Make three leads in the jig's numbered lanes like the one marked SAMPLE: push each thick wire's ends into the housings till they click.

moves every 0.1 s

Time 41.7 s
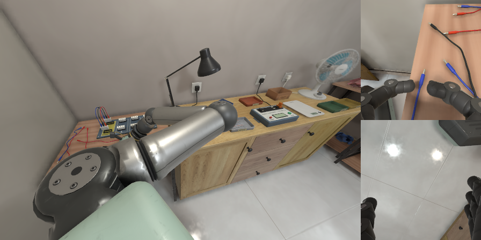C538 R620640205500600500429500571126t500425645i523574647m500574647r477574647e610533140 L416629338428560465466514593015t500517629i523397629m500485631r477397629e530557327 E545538

L499501501500500500500
hold
hold
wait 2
L498501500
hold
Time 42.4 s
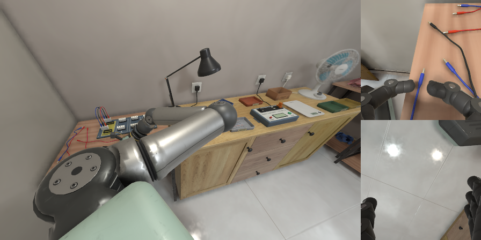C538 R620640205500600500429500571126t500425645i523574647m500574647r477574647e610533140 L416629338428559465466514593015t500517629i523397629m500485631r477397629e530557327 E545538

L498500500
hold
L499500500
L498502499
L494509496500500499500
L490515494500500498500e493507509
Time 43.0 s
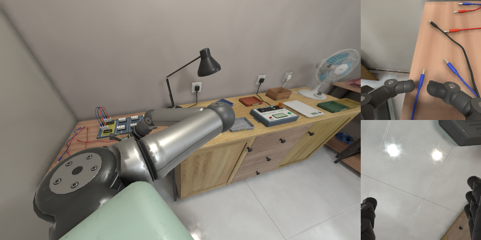C538 R620640205500600500429500571126t500425645i523574647m500574647r477574647e610533140 L414632337428560464466514593015t500517629i523397629m500485631r477397629e529558328 E545538

L488519493501500498500e492509511
L490518494
L493514496500500499500
L496509499
L497505499
